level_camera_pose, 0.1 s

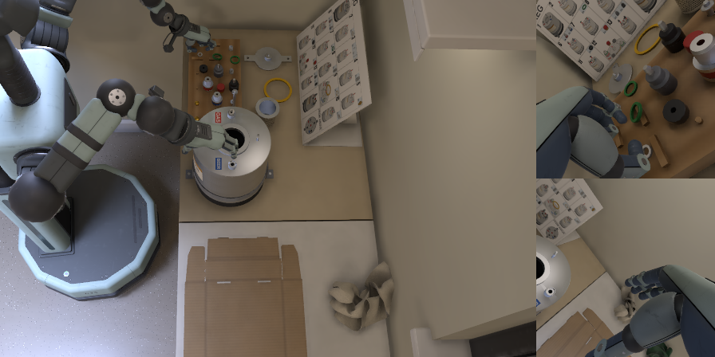R -33 1036 517, 0 100 0, 99 0 15, 81, tips 13 -10 103, 18 89 104, 3 90 105, -11 90 102. L -85 1427 1058, 6 100 1, -99 6 -16, 14, tips 14 -20 90, 14 -58 91, 5 -37 62, -8 -34 55. Base. Camera 2264, 8 91 40, 100 -9 0
R492759379500600500599500515081t500500500i500500500m500500500r500500500 L479857514506600501401506484014t500500500i500500500m500500500r500500500 B500500500

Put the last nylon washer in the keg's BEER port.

L478862517506600501402506481015t501500500m500500499
